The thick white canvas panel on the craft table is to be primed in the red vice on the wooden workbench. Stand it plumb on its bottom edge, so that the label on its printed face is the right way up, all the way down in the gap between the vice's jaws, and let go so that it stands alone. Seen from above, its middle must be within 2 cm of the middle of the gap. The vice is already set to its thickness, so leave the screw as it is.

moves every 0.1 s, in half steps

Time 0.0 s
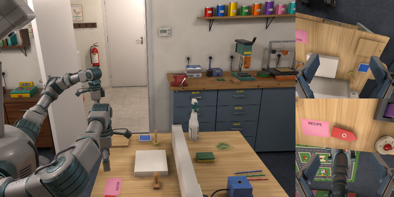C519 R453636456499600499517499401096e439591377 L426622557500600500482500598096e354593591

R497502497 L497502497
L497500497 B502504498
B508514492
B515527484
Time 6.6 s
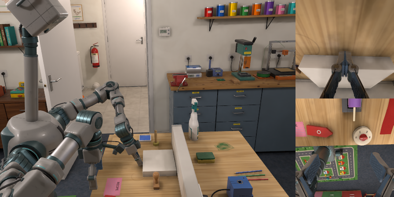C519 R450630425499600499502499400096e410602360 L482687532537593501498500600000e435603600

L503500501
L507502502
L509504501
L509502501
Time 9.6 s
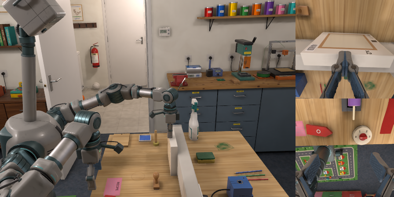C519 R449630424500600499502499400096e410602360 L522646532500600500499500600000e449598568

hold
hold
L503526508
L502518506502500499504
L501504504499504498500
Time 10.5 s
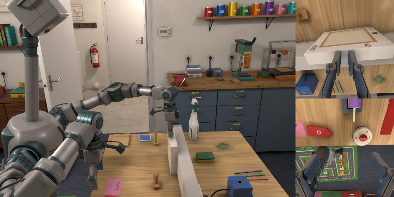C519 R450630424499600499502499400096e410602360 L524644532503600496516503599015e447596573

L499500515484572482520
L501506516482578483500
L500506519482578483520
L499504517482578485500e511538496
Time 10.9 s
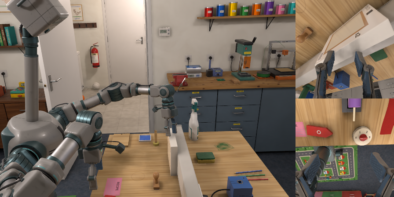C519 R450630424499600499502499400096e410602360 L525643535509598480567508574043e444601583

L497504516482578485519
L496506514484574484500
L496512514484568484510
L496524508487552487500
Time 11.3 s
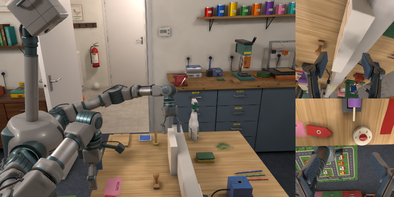C519 R450630424499600499502499400096e410602360 L525644539504592462598503518072e445607586

L494536502493534492500
L493544498497518497500
L494546496e516530467
L495538497e516522467
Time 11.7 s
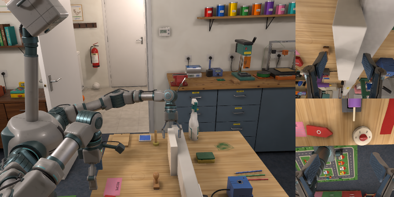C519 R450630424499600499502499400096e410602360 L525653539500591458600501501072e446613586

L493524498e516516467
hold
L494504500
hold
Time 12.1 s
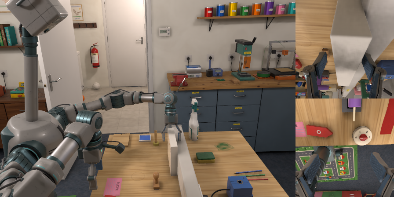C519 R450630424499600499502499400096e409602360 L525656538500591458600500502072e446613586

hold
L494500502500500500460
L494500502499500498460
L494502500499500498460
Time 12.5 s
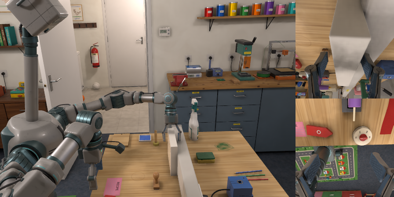C519 R450630424499600499502499400096e409602360 L526656538500591458600500502068e446613587

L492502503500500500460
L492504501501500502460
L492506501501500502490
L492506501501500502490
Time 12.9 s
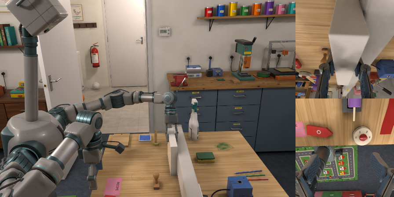C519 R450630424499600499502499400096e410602360 L526655538501591458600499502034e446613587

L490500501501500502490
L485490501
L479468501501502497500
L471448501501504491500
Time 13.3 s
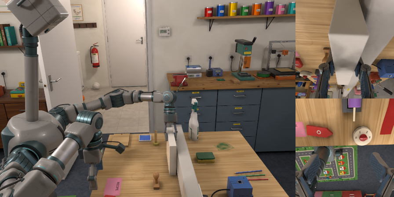C519 R450630424499600499502499400096e409602360 L524652538501591459600499501035e445612588

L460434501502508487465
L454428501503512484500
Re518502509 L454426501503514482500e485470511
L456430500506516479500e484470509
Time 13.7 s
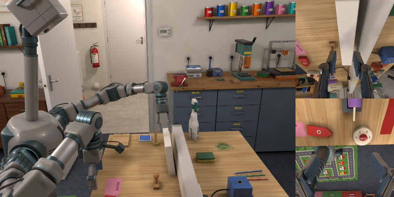C519 R450630424499600499502499400096e409602360 L515637538509591460599487493034e438605597

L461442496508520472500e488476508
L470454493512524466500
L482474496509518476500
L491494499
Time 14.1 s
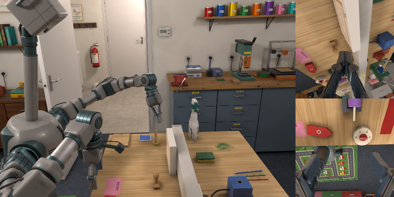C519 R449630424499600499502499400096e410602360 L509626537523591465592468478000e432600603

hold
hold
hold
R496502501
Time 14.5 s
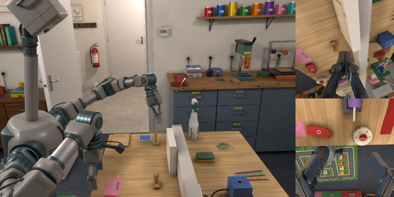C519 R450630424499600499502499400096e410602360 L509627537523591465592468477000e432600602

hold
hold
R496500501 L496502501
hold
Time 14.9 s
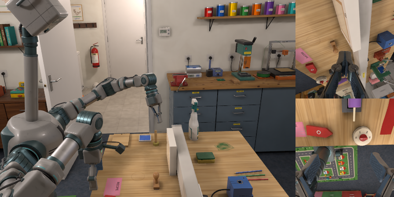C519 R450630424499600499502499400096e410602360 L509627537523591464592468477000e432600603

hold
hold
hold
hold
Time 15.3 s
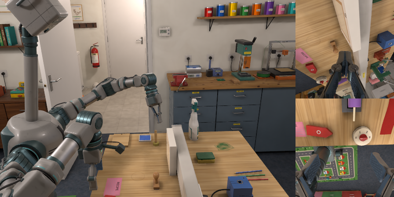C519 R450630424499600499502499400096e409602360 L509627537523591464592468477000e432600603

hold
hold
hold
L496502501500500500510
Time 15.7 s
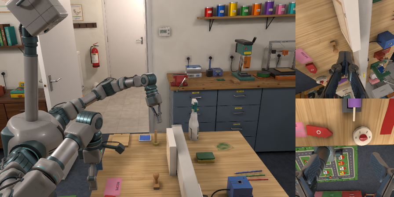C519 R450630424499600499502499400096e409602360 L509627537523591464592468477000e432600603

L501508502499498503508
L508516504498494507525
L517528507496490514500
L525538511494488521538
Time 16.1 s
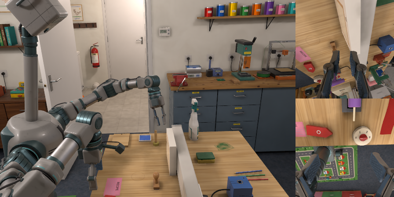C519 R450630424499600499502499400096e409602360 L512630538519591464595473482022e434601601

L530544513493484523500
L531548511491482524525
L527548510493484523500
L525550511495486523518
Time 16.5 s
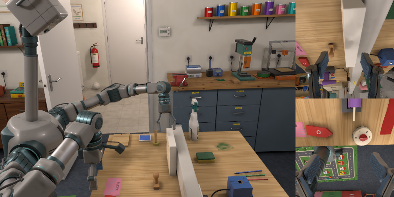C519 R450630424499600499502499400096e409602360 L519640540506591460599491494066e440606594

L516550505495488516500
L509552501497492509500
L501550497e525526462
L495548497
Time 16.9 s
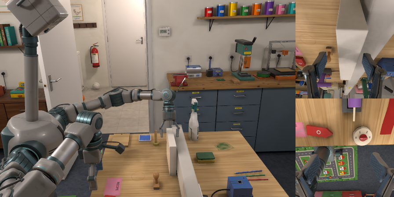C519 R450630424499600499502499400096e409602360 L523652540500591458600501500072e444612589

L495534497
L495522497
L496510499
hold
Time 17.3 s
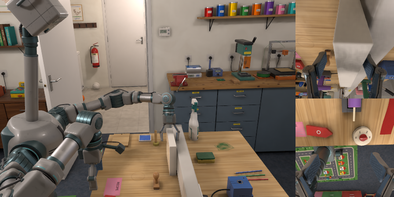C519 R450630424499600499502499400096e409602360 L523656540500591458600500501072e444614590

hold
hold
L494500500500500500460
L494500500500500500460
L494502500500500500460
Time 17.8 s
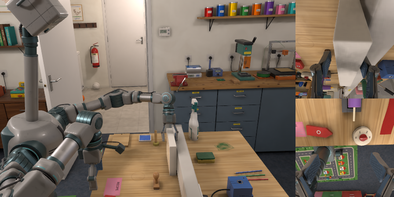C519 R450630424499600499502499400096e409602360 L523655540501591458600499501048e444614590

L492504501500500500460
L492508501501500502462
hold
L492504501
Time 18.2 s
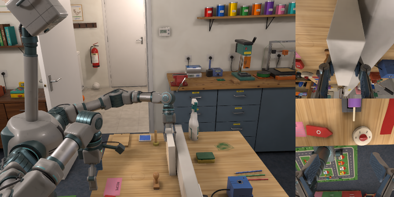C519 R450630424499600499502499400096e409602360 L523655540501591458600499501034e444614590

L490498501
L484482501500502500500
L475458500501504496500
L466438499501506491500
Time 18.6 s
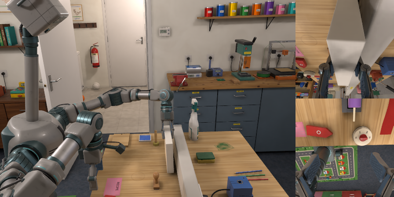C519 R450630424499600499502499400096e409602360 L519649540502591458600498499034e442612593

L456426502501508485500e491470509
L454424501503512482500e484468514
L454426501504514480500e483474512
L459436497506518475500e488480508
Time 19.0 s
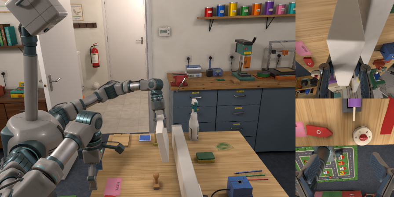C519 R449630424499600499502499400096e409602360 L510634540512591461598483489034e435604601

L468446494510524467500e486484509
L474454492513528462500e491486505
L478466491516528461500e491490505
L481470487518530460500
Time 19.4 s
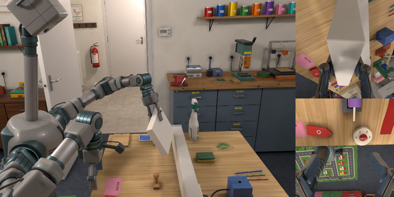C519 R450630424499600499502499400096e409602360 L505625537531589467585458467034e429599606

L481470487520530460500
L481470487522528459500
L481468487525528460500
L481468487527528461500
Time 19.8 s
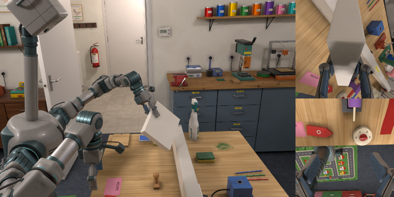C519 R450630424499600499502499400096e409602360 L502618535551582475559445441034e425597609

L481470487530526463500
L482470489534524463500
L482470489535522465500e503482489
L481470487535522467500e504482486
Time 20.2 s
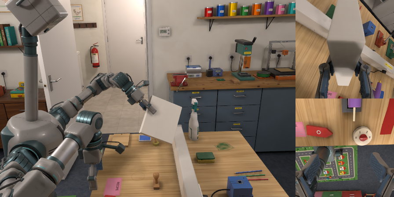C519 R450630424499600499502499400096e409602360 L499611532569570484531451419034e422593609

L479468488539520466500e505482484
L481470487542518467500e509484482
L481468487542518469500e509480478
L479470488541514472500
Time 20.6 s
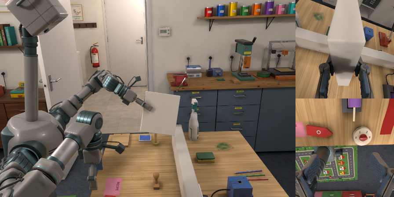C519 R450630424499600499502499400096e410602360 L495604529583555495510476403034e420587607

L480472490542512473500
L484476491537510477500
L489484493524506484500
L492492496512502492500
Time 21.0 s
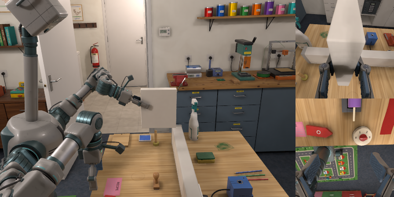C519 R450630424499600499502499400096e410602360 L493600527590543501502498400034e420583604

L494496500505500496500
hold
L496500501
hold
B500501500
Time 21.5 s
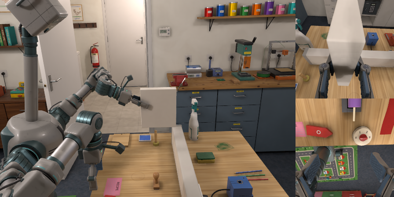C519 R450630424499600499502499400096e410602360 L493600527591542502502500400034e420582603

B500506500
B500512500
B500519500
B500525500
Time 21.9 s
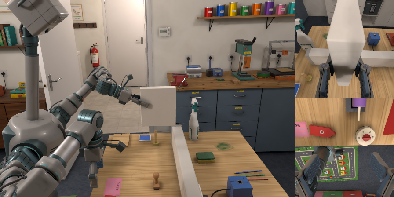C519 R450630428499600499502499400096e410602365 L493599531590543502502500400034e420582609

L497502511499502498500 B500531500
B500536500
L496500506 B499541500
B499546500
